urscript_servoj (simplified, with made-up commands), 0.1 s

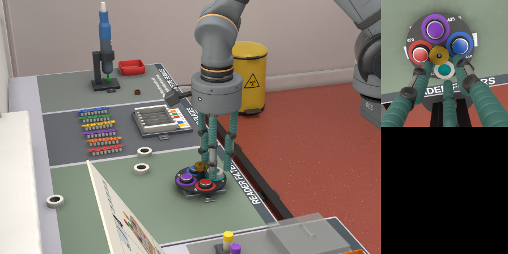R joints -25 52 30 124 -7 30 114, 478 -72 44, 0 0 -100, 52 -85 0, 38. Torso joints 667. Camera 824 927 643, -25 -86 -43, -96 28 0
servoj([-0.4405, 0.9078, 0.5314, 2.1636, -0.1288, 0.5154, 1.9947])
rq_move(179)
set_torso([0.667])

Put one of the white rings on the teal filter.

servoj([-0.4394, 0.9060, 0.5245, 2.1634, -0.1319, 0.5239, 1.9942])
rq_move(159)
